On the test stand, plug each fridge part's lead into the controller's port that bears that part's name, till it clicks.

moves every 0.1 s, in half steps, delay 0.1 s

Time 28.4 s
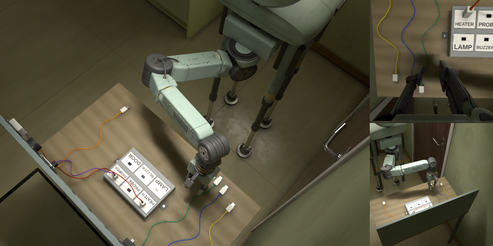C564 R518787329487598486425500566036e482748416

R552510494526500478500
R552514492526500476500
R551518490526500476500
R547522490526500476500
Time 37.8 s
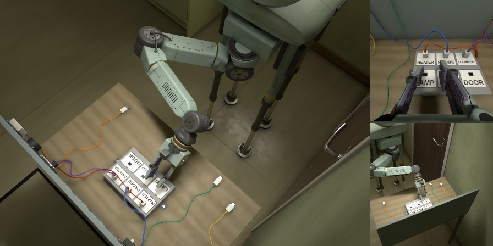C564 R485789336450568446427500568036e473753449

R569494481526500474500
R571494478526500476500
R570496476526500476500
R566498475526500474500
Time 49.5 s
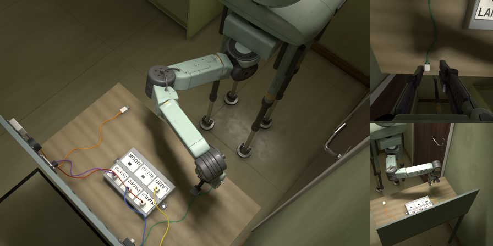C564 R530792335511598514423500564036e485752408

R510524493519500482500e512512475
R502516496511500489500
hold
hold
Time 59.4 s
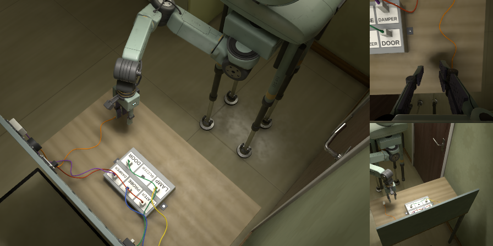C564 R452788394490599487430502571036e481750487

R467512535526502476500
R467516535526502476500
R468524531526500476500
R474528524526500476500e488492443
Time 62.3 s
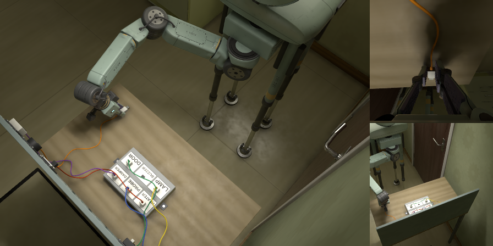C564 R443807409526594523433500574017e476750471

R502476498494498504500
R510458493489500513500
R517446485481500520500
R526442474476498522500
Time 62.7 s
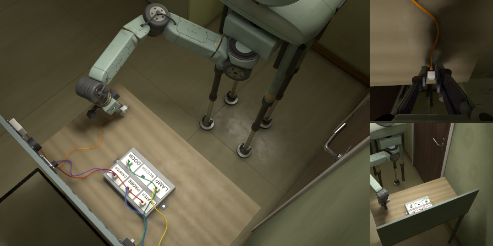C564 R444802408521596519432500574017e478747474

R534448467474498522500
R537458459474498524500e515500541
R539464455476500524500e509514537
R538472453476500524500e506514528
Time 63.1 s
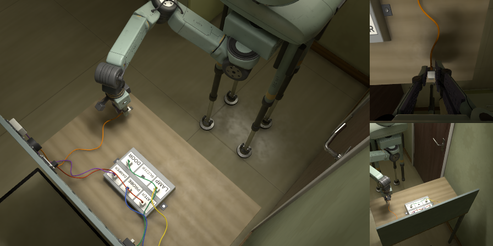C564 R451791401502600501431501572017e483742483

R540474451474498524500e498528522
R542480449474498524500e497526518
R540484445474498524500e501512514
R540488443474498526500
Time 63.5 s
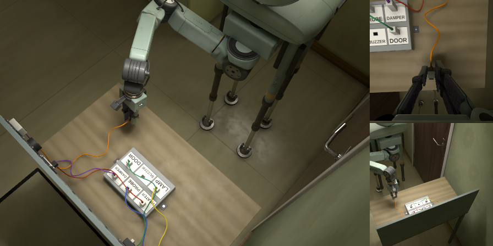C564 R459785390484597482430502572017e484746488

R540490443474498526500
R536494443474498524500
R534498441474498524500
R533500439474498526500
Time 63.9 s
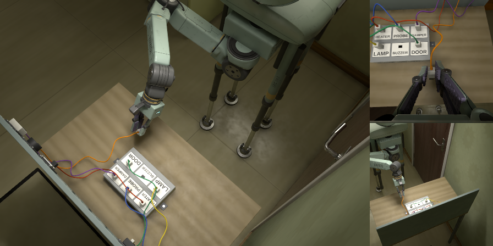C564 R468783377466587464429502571017e484745489

R531504437474496526500e480520473
R527506436474496526500e467542462
R519508436474498524500e471532456
R515512435474498526500
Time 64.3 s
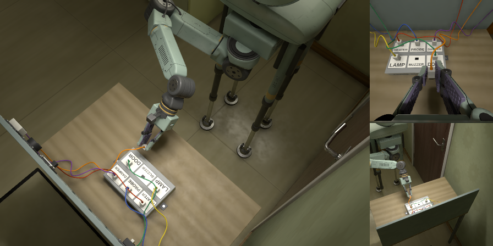C564 R474783364451570448427501569017e480749483

R509516433474498526500
R497520440474498526500
R488522449474498524500
R485518465479498518500
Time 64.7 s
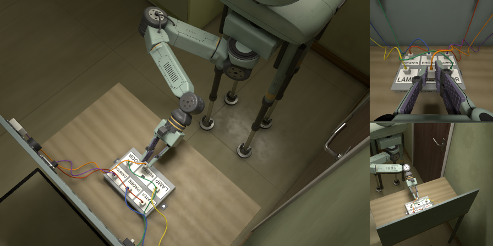C564 R476787350441548435426500568017e475754472

R488512481487500513500
hold
R496502498
hold
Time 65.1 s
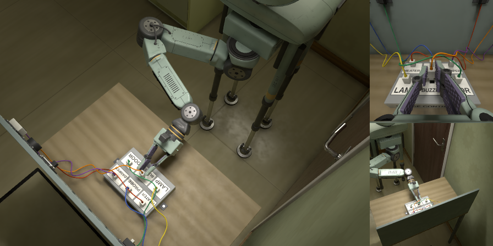C564 R474789345437535430426500567017e472761468

hold
R500500502
hold
R500502500
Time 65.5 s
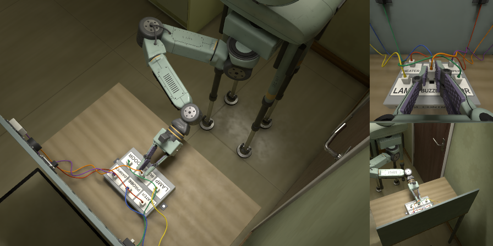C564 R474789345437535431426500567017e472761468

R498512500500500502500
R496522500
R498526502e498510500
R500522502
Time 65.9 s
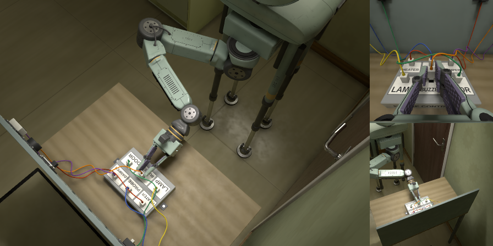C564 R474792345437534431426500567017e472763468

R500522502502500498500
R498528498504500496500
R498530500506500496500
R498536500
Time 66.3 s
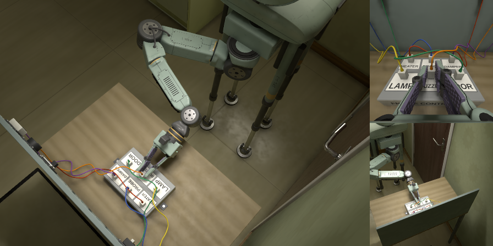C564 R474795345437534430426500567017e472765468

R498534500508502493500
hold
R496528498
hold
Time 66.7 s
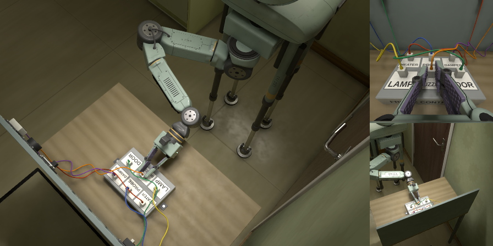C564 R474796345437534431426499567017e471766467

R496526498506500494500
R496514498504500496500
R496502498502500498500e502492502
R496500498e502490500
R496498498500500500500e502494498
hold
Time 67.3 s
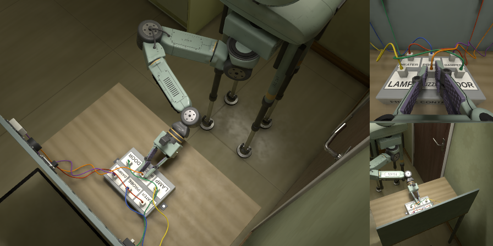C564 R474796345437535431426499567017e472765468

hold
R496500498498500500519
hold
hold
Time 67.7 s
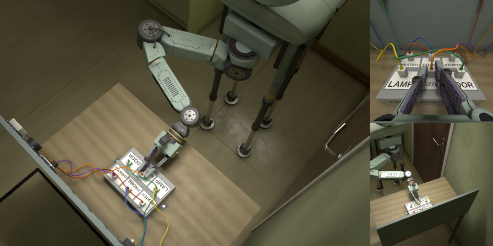C564 R474796345437534430426500567019e472765468

hold
hold
hold
R502498502
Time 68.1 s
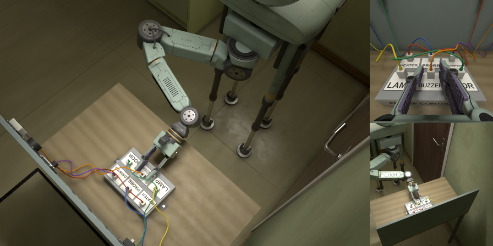C564 R473796345437534430426500567036e472765468

R509492509502500500500
R518482519506500496500
R529464534511502489500
R540446545519502482518
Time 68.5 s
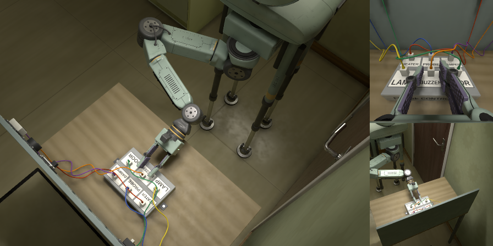C564 R476793348438538431426500567036e472763469

R542434547524500478500e528424530
R539430543526500478535e530426524
R535428535524500478500e521450510
R530432530524500478539e503482492
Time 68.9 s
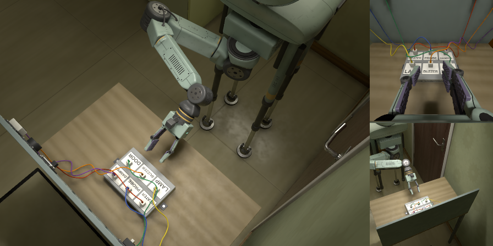C564 R485779358444558440426499568055e478748475

R520448521519500480500e497496484
R511470511513498487500
R504486504
hold
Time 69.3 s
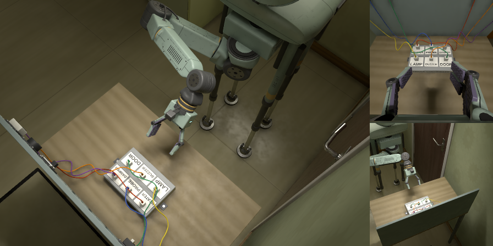C564 R489769362453571447426500567090e478745473

hold
R500500500
hold
hold
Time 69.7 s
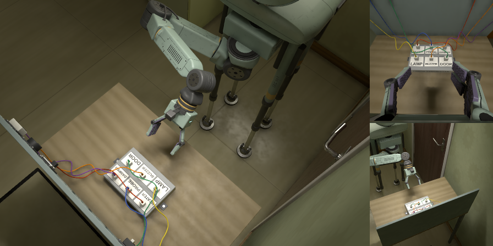C564 R489769362453571448426500567090e479745473

hold
hold
hold
hold
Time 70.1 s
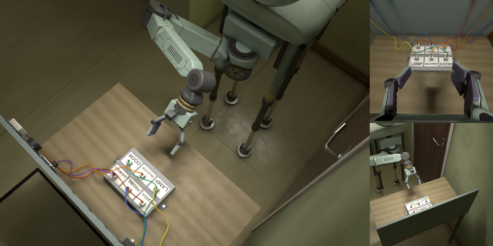C564 R489769362453571448426500567090e479745473

done
